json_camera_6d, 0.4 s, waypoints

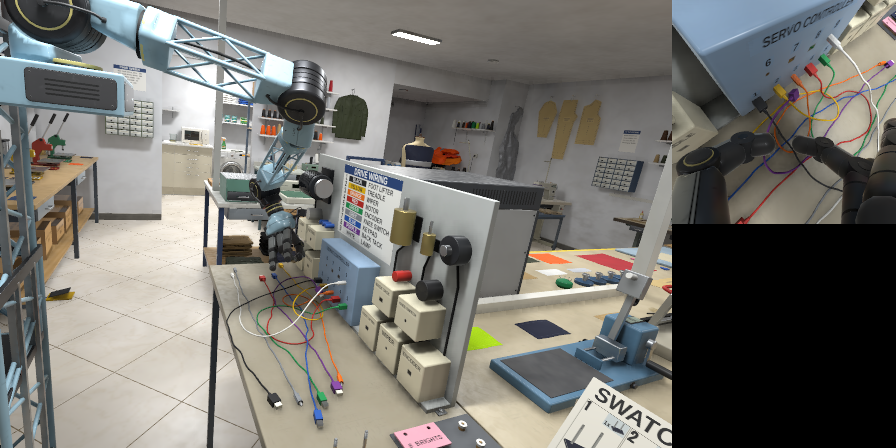R -131 124 1281, 41 91 -9, -30 4 -95, 20, tips 0 -23 158, 30 124 157, 0 20 160, -30 119 162. Base. Camera 565, 11 -96 -24
{"arm": {"position": [-0.131, 0.124, 1.281], "rotation": [0.858, -0.423, -0.291, -0.303, 0.040, -0.952], "gripper": 0.020, "thumb": [0.000, -0.023, 0.158], "index": [0.030, 0.124, 0.157], "middle": [0.000, 0.020, 0.160], "ring": [-0.030, 0.119, 0.162]}, "base": [0.000, 0.000, 0.000]}

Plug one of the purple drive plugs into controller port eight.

{"arm": {"position": [-0.123, 0.150, 1.303], "rotation": [0.854, -0.409, -0.321, -0.334, 0.042, -0.942], "gripper": 0.020, "thumb": [0.000, -0.023, 0.158], "index": [0.030, 0.125, 0.157], "middle": [0.000, 0.020, 0.160], "ring": [-0.030, 0.124, 0.158]}, "base": [0.000, 0.000, 0.000]}
